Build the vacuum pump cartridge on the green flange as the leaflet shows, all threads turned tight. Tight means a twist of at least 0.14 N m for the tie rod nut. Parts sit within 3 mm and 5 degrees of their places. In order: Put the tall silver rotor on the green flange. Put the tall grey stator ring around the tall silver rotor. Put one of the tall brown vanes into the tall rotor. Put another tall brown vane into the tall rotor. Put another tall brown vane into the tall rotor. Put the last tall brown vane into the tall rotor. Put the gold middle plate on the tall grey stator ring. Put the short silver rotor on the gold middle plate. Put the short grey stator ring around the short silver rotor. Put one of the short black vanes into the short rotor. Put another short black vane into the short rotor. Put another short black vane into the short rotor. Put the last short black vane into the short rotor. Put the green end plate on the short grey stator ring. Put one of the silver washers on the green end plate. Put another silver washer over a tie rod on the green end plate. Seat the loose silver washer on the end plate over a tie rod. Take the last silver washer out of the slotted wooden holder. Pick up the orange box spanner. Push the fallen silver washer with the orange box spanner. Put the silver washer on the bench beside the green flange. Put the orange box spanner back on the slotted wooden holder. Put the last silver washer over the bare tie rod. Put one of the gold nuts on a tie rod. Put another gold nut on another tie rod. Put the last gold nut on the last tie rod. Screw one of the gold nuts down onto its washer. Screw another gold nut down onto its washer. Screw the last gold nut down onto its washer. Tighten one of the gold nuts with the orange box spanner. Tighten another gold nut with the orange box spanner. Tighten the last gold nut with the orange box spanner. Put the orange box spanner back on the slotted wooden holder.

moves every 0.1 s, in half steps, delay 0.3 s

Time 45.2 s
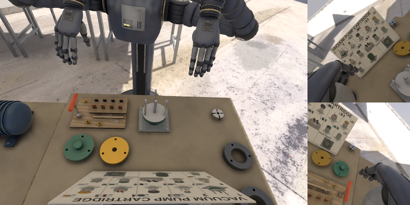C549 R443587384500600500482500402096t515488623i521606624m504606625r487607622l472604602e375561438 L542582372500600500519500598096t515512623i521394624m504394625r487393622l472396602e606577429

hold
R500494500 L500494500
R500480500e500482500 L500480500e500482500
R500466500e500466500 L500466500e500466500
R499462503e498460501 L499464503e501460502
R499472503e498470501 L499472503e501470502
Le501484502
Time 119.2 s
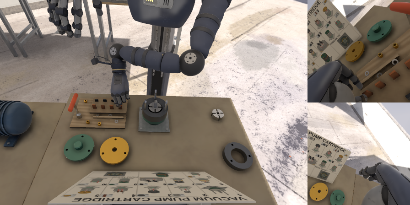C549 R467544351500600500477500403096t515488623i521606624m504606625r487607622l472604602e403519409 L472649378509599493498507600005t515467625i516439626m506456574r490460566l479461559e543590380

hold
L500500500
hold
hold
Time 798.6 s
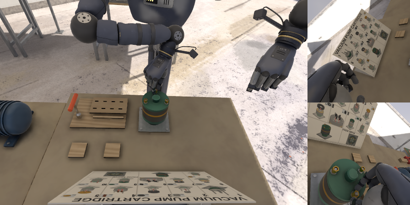C549 R513624379499600497438497421008t516530624i516563626m507544564r490542557l478542551e451567389 L584586347499600500562501578015t517474606i517432608m507456574r490460566l479461559e649526427

R500498500m499500505r500500502l500500503
R500492500m499500502r500500502l500500502
R500476500m500500502r500500502e505470489
R502462499500494500500r500500502e502454484
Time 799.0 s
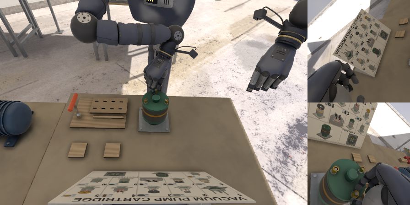C549 R513624379499600497438497421009t515530624i515564626m507543572r490540562l478540557e451567389 L584586347499600499562501578015t517474606i517432608m507456574r490460566l479461559e649526427

R503468493500468500500r500500502l500500501e480464492
R505482489500438500500e459454494
R507492486500412500500l501499501e434448499
R509496484500396500500e416448508
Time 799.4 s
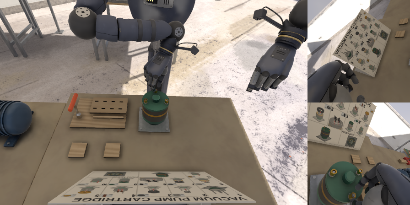C549 R513618379499600497443497418009t515530624i515564626m507543574r490540565l478540558e449561387 L584586347499600500562501578015t517474606i517432608m507456574r490460566l479461559e649526427

R509500484500392500500e409444516
R510500483500390500500e420440521
R510498483502392499500e433434522
R512500485502396499500e460428515
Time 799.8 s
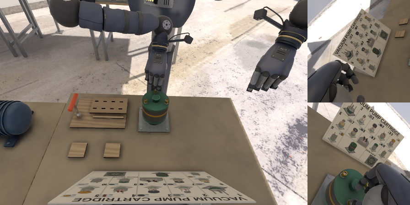C549 R515617375500600497507497400009t515530624i515564626m507543574r490540566l479539560e434549388 L584586347499600499562501578015t517474606i517432608m507456574r490460566l479461559e649526427

R510500486501416497500e487428506
R507498488501438497500
R506498491501448497500
R507500493502452499500e578398493
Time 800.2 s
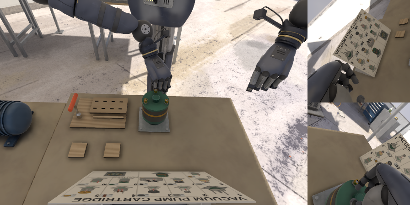C549 R518617372501600498580498440009t515530624i515564626m507543574r490540566l479539560e425533391 L584586347499600499562501578015t517474606i517432608m507456574r490460566l479461559e649525427

R509500492501454497500e636370497
R507496486499454498500e651388509
R507494486499454498500e602446508
R503500498503452501500e545494499
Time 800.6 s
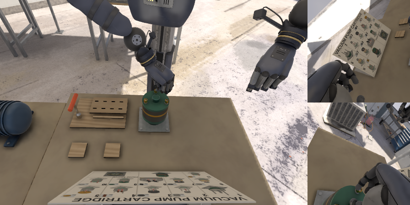C549 R519617371502600500595498470009t515530624i515564626m507543574r490540566l479539560e443511390 L583586347499600500562501578015t517474606i517432608m507456574r490460566l479461559e649526427

R501500494502450499500e523516491
R503500491500430500500e522534485
R511500488500408500500e521558478
R513502487501402502500e522576475
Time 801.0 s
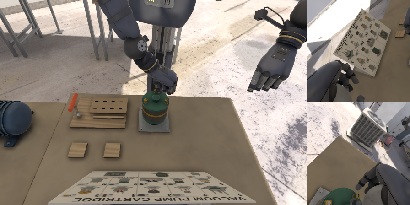C549 R521616368504600500599496510009t515530624i515564626m507543574r490540566l479539560e457506390 L584586347499600499562501578015t517474606i517432608m507456574r490460566l479461559e649526427

R511504488501408502500e523586477
R505508489500430500500e519574485
R500512493500454500500e520556491
R499518496498476501500e511542495
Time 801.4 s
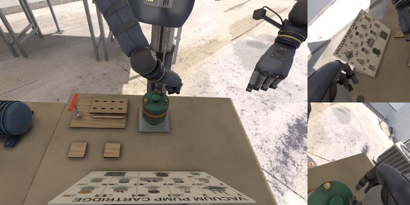C549 R523617365502600503570496572009t515530624i515564626m507543574r490540566l479539560e462521385 L584586346499600499562501578015t517474606i517432608m507456574r490460566l479461559e649526427

R500524500e497538495
R500524500e494534495
R500520500e495526496
R500512500
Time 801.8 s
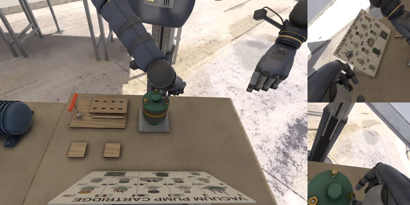C549 R523621364501600503552497585009t515530624i515564626m507543574r490540566l479539560e464532384 L584586347499600499562501578015t517474606i517432608m507456574r490460566l479461559e649526427

hold
R500500500500500500500
hold
Rt500502501i500496500
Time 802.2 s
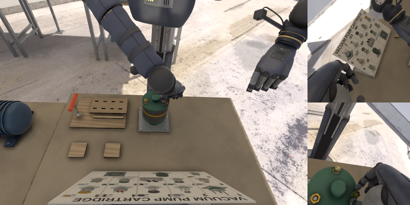C549 R523624364501600503552497585009t515530624i515564626m507543574r490540566l479539560e463535383 L584586346499600500562501578015t517474606i517432608m507456574r490460566l479461559e649526427

R500500500500502500500t500504500i500494500
R498500501500504500500t500505500i500494500e488502501
R498498501500504500500t500506500i501494500e487506499
R498498501500506500500i500498499e483508500
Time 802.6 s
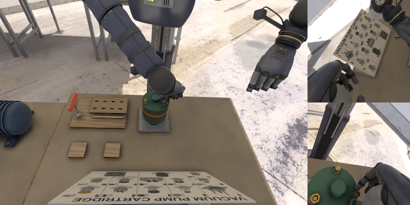C549 R524624364501600503553497585006t515531625i515561626m507543574r490540566l479539560e463535383 L584586347499600499562501578015t517474606i517432608m507456574r490460566l479461559e649526427

R499500498500518500500t500502499i501495498e471508500
R500502500500538500500t501508497i502488496m500500499r500500498l500500499e450510500
R500500500500564500500t502514495i503482494m500500497r500500497l500500497 Le499494498
R497500499499588498500t502517494i503481493l501500497
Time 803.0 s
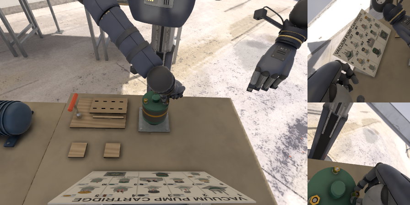C549 R523624364501600503557497582002t515534625i516559626m507543574r490540566l479539560e459537383 L584586347499600500562501578015t517474606i517432608m507456574r490460566l479461559e649526427

R497500499499600498500i503482493m500500497r500500497
R499498498500604500500m500500497r500500497l501501498
R502498499500604500500t503516494m500500497l500500498
R503498501499604498500m500500497r500500497l500500498
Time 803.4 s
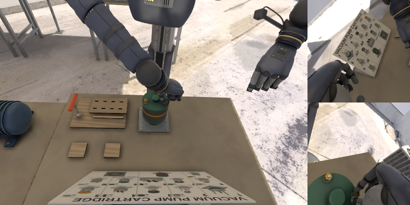C549 R524624364503600501595497532000t514535624i516557626m507543571r490540563l479539557e445531385 L584586347499600499562501578015t517474606i517432608m507456574r490460566l479461559e649525427

R502498499499604498500t503517494i503483493m500500497l500500498e571424512
R501498497499604498500m500500497r500501497l500501498e569456509
R499498498498606501500e542494501
R500498500499604503500i503485494m500500497l500501498e509536489
